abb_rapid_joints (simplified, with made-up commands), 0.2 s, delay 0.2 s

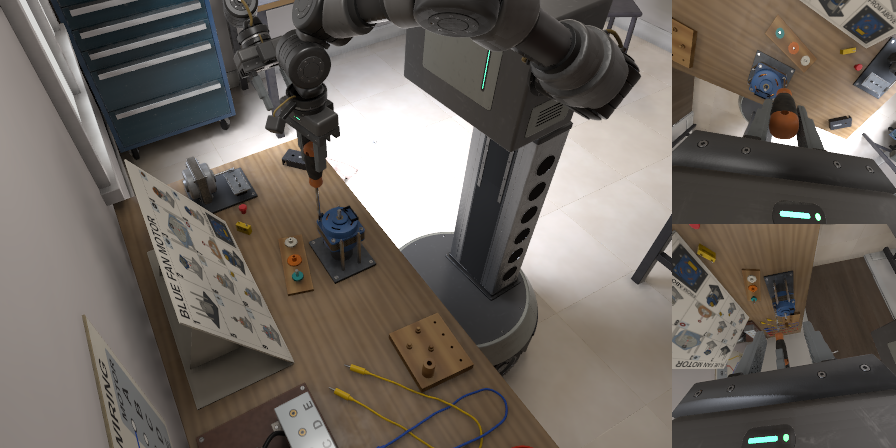R joints 116 58 -110 123 -41 28 -101, 448 -190 277, 0 69 -73, -100 0 0, 51. L joints 129 -1 -119 97 -55 35 18, 487 12 270, 0 0 -100, 15 -99 0, 32. Torso joints 700. Base. Camera 819 681 895, -33 -59 -74, -85 53 -5
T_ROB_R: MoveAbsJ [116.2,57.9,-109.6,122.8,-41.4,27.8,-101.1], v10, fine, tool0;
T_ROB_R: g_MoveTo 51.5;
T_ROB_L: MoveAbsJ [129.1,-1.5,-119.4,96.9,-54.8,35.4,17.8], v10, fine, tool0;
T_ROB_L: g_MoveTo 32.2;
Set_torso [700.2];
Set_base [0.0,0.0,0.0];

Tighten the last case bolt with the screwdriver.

T_ROB_R: MoveAbsJ [116.3,57.9,-109.5,122.7,-41.5,28.0,-101.1], v10, fine, tool0;
T_ROB_L: MoveAbsJ [133.5,-4.0,-126.7,98.0,-44.4,37.9,-29.6], v150, fine, tool0;
T_ROB_L: g_MoveTo 0.2;
Set_torso [699.4];
